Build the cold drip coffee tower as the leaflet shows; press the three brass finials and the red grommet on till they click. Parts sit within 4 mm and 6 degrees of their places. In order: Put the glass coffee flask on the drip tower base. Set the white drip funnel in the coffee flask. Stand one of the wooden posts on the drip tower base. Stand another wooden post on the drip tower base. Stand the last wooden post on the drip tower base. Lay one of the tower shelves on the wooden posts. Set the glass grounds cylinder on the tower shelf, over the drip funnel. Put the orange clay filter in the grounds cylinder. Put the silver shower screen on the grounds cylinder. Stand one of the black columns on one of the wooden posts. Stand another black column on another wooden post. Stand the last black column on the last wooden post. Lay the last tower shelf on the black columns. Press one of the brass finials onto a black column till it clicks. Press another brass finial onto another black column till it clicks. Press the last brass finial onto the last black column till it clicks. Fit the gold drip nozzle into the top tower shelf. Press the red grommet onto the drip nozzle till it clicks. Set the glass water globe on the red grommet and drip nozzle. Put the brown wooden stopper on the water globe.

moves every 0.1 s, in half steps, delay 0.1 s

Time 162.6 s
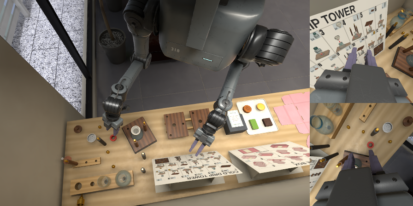C564 R440730317480594472419500559040e481700416 L550736291454559433420505560027e613684408

R401504448494500505500
R402500445492500504500
R401498442492500506500
R401498442494500506500
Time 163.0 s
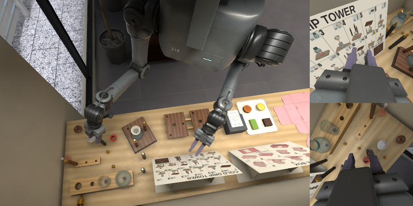C564 R419730306477592468419500559040e479700400 L550736291454559433420505560027e613684408

R401494440494500506500
R402492438492500506500
R404496437489500507500
R406504438489500507500e431470453
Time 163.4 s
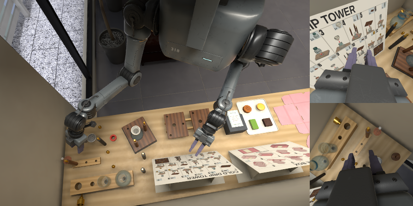C564 R398730293474589464419500559040e467697386 L550736291454559433420505560027e613684408

R415524444492500506500
R425540452
R453548469
R478544485
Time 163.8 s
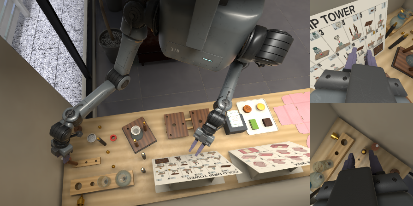C564 R381736283471587460419500559040e454690376 L550736291454559433420505560027e613685408

R492528498
hold
R499500497
R499500497
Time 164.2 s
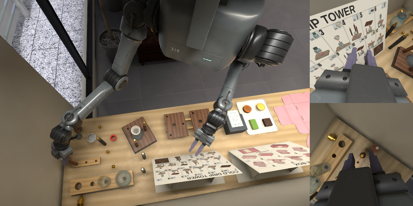C564 R379741282471587460419500559040e451688374 L550736291454559434420505560027e613685408

hold
R500502500
R499518497
R497536495
R497552495
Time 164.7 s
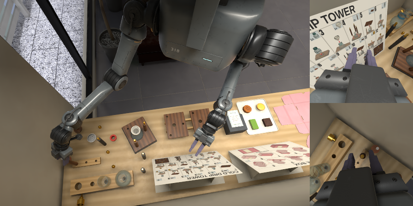C564 R379743281471587460419500559040e451688374 L550736291454559434420505560027e613685408

R499560497
R500564500
R499560502
R497548501
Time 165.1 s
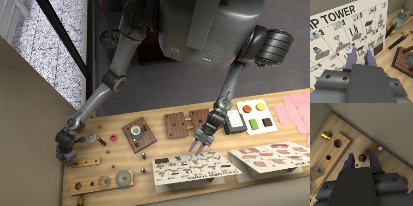C564 R379756281471587460419500559040e449685371 L550736291454559433420505560027e613685408

R500538500
R500520500
hold
R500500500
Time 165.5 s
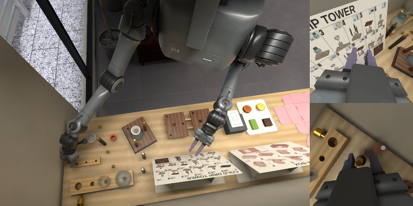C564 R379764281471587460419500559040e447683369 L550736291454559433420505560027e613685408

R500500500500502500470
hold
hold
hold
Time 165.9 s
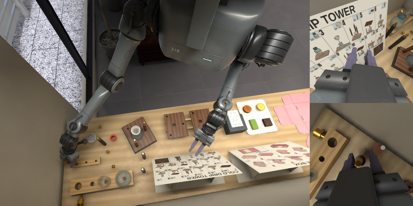C564 R379764281471587460420500559040e447683369 L550736291454559434420505560027e613685408

hold
hold
hold
hold
R500476500
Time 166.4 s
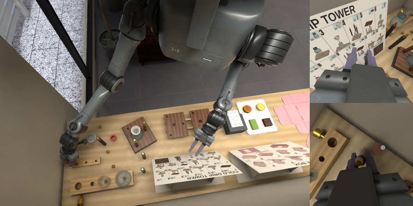C564 R379764281471587460420500559025e447683369 L550736291454559434420505560027e613685408

R502448501
R510430503
R523426507
R552434520500496500500
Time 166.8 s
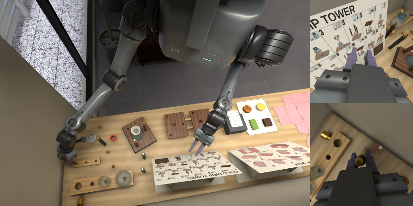C564 R380752281470587460420500559025e450687373 L550736291454559434420505560027e613685408

R580448531500494500500
R598468536500492500500
R603484538500490500500
R605496541500490500500
